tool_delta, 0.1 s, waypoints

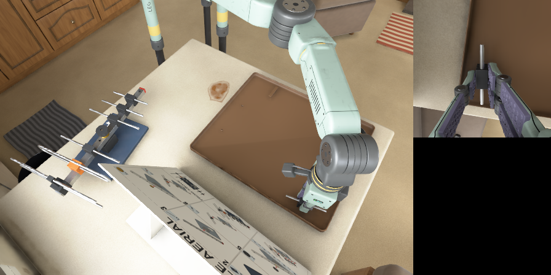R 221 635 209, 1 100 0, 42 0 91, 17. Base. Camera 671, -4 84 54, 100 4 0

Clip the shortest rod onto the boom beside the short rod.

R502500482500500500490 B500500500
